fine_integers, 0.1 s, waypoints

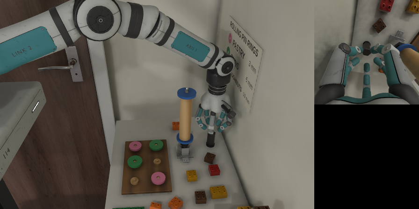R 709 256 834, 0 0 -100, -80 60 0, 40, tips 0 -28 146, 27 -8 146, 16 22 147, -16 23 146, -27 -9 147. Base. Camera 506 -479 1444, 1 82 -57, 100 -3 -3
70947,25602,83389,14056,-28079,-5,3991,0,-2814,14644,2668,-838,14637,1639,2237,14662,-1614,2287,14634,-2675,-876,14661,0,0,0

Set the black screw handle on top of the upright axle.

71051,25600,81473,14080,-28038,200,4011,0,-2837,14653,2705,-839,14650,1679,2248,14683,-1626,2323,14647,-2675,-906,14694,63,-14,1
